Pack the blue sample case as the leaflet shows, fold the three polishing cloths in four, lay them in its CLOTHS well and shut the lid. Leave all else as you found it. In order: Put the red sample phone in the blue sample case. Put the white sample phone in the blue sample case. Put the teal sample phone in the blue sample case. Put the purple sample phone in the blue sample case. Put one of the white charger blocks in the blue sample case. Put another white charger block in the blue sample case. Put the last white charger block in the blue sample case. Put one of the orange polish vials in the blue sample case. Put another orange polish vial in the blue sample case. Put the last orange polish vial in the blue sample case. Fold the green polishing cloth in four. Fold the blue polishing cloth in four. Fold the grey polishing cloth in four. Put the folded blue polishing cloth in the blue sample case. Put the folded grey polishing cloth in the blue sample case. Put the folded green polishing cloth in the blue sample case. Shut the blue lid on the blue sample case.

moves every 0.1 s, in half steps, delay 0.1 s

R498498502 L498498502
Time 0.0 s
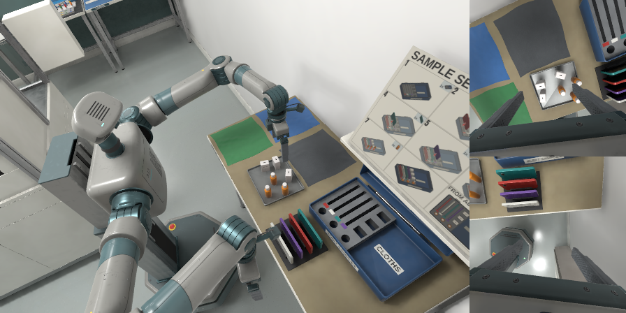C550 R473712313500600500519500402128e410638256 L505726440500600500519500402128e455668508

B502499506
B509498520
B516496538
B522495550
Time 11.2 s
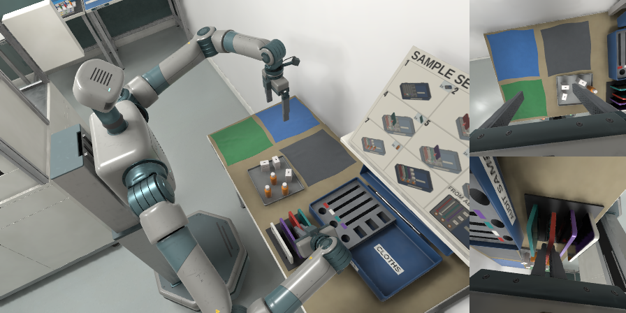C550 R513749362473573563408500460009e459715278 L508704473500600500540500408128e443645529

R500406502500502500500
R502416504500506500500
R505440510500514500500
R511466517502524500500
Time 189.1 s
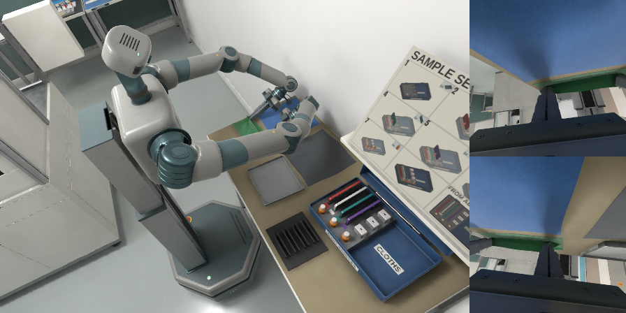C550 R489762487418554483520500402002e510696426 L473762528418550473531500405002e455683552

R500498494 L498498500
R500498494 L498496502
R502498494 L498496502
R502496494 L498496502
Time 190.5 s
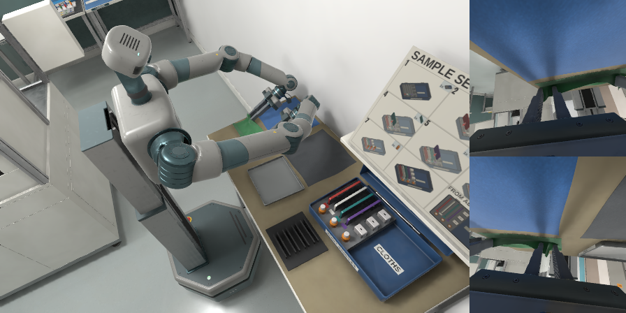C550 R491762486419557483521500402024e511695425 L474762529419552473531500405024e455683552

R524480507505498480500e518464501 L521482511507496478500
R530478508505496476500 L527478511507496474500
R532474508507496474500 L525476511509496474500
R526472507507494474500 L526472509509496472500
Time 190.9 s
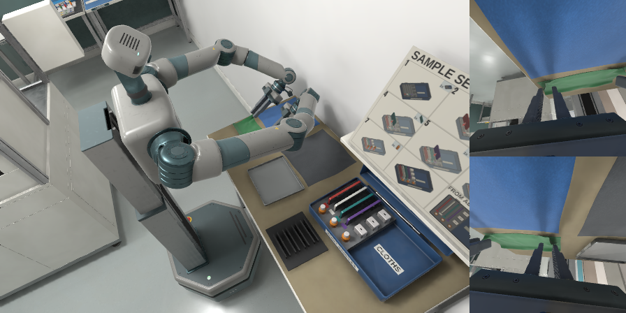C550 R496759488427566483523500403024e514689424 L478759531427563474533500405024e452677557

R518468505507494474500 L520468507509494472500e474450537
R512464503507494474500 L514464505509494472500
R508462500507492474500 L508460504509494472500
R504460500507492476500 L504458502511494473500
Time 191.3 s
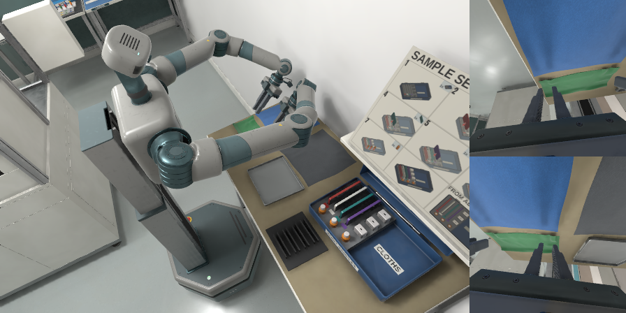C550 R499753489439577484526500403024e519682420 L481754533439575477535500406024e447668564

R504458500507492476500 L504456500511494473500
R502460500507492476500 L504458500509494474500
R504462500507492478500e514450491 L504462498509494476500
R502468498507494480500e512458493 L502466500507496480500
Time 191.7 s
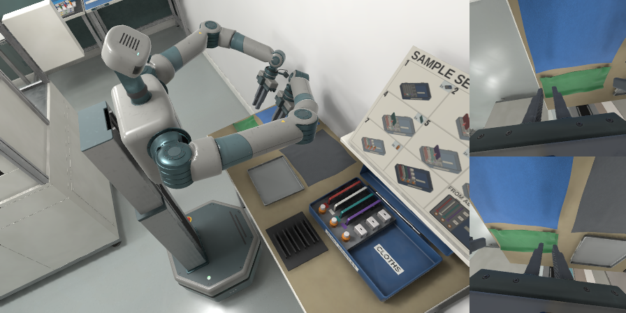C550 R500747490452586484531500405024e522674417 L482747534452586480538500408024e439660571

R502474498505496484500 L502472500507496484500
R500480498505496490500 L500478498505498488500
R500488498502498494500
L500492498
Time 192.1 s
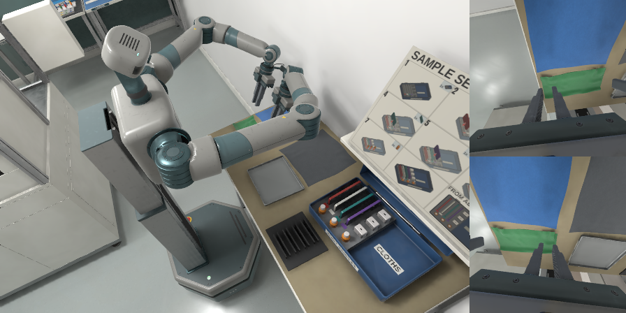C550 R500743490460590486534500406024e524668416 L482743534461590483540500408024e434655575

hold
hold
hold
R494498500500500498500 L496498502500502498500
R488498505502498496500 L494496510500508494500
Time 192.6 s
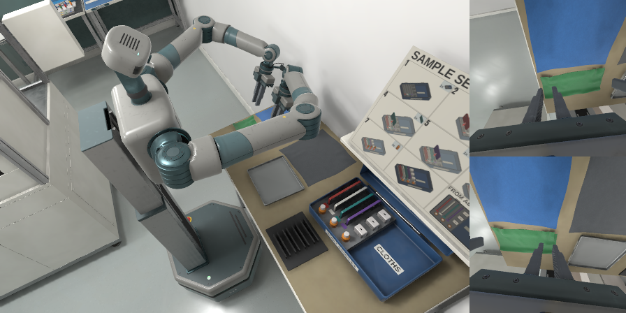C550 R500743490461591486534500406024e525667415 L483742534461591483540500408024e433654575

R479498511502498494500 L489496519501516490500
R471500517505498490500 L487494527499522488503
R463500520505498488500 L482492535499530486500e471486517
R457502526507496486500 L480492541499534482500
